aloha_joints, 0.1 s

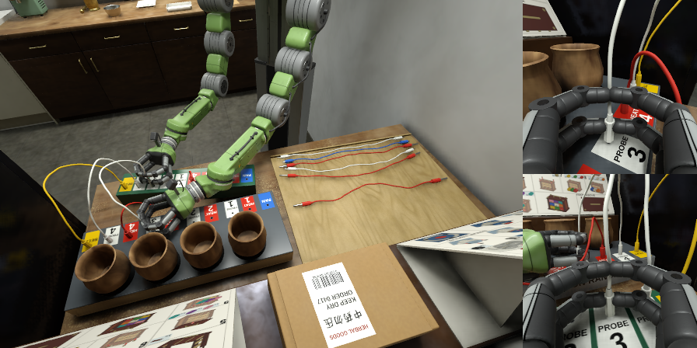R joints -13 8 14 71 77 -15 20, 722 5 960, 91 42 -1, 42 -91 1, 0, tips 19 -5 130, 18 6 130, -18 9 128, -18 -11 128. L joints 1 28 11 47 91 -21 7, 834 129 964, 95 -30 -8, -30 -95 -1, 0, tips 19 5 130, 18 -6 130, -18 -10 128, -18 10 128. Torso joints 706. Base. Camera 920 604 1544, -53 -40 -75, -56 82 -4
[0.011, 0.495, 0.191, 0.826, 1.589, -0.361, 0.130, 0.00, 0.019, 0.005, 0.130, 0.018, -0.006, 0.130, -0.018, -0.010, 0.128, -0.018, 0.010, 0.128, -0.227, 0.139, 0.248, 1.235, 1.338, -0.255, 0.356, 0.00, 0.019, -0.005, 0.130, 0.018, 0.006, 0.130, -0.018, 0.009, 0.128, -0.018, -0.011, 0.128, 0.706, 0.000, 0.000, 0.000]

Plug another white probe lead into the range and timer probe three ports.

[0.015, 0.585, 0.035, 0.826, 1.781, -0.378, -0.065, 0.00, 0.018, -0.018, 0.110, 0.018, 0.027, 0.096, -0.018, 0.023, 0.100, -0.018, -0.022, 0.101, -0.221, 0.215, 0.110, 1.259, 1.506, -0.262, 0.188, 0.00, 0.019, 0.018, 0.109, 0.018, -0.028, 0.096, -0.018, -0.024, 0.099, -0.018, 0.023, 0.099, 0.704, 0.000, 0.000, 0.000]
